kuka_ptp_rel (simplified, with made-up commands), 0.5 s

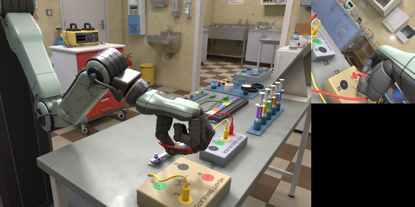R joints 1 30 99 21 -76 -29, 776 82 89, 35 4 -93, 80 50 33, 0, tips 23 42 128, 25 67 130, 8 54 75, -14 52 67. Torso joints 498. Base. Camera 1053 -318 375, -66 68 -33, 72 70 1

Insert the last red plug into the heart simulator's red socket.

PTP_REL {A1 1.50, A2 -1.13, A3 -1.17, A4 11.20, A5 5.35, A6 -31.26}
SET_thumb({thumb_x -0.3, thumb_y 1.1, thumb_z 0.0})
SET_index({index_x 0.2, index_y -1.7, index_z -1.0})
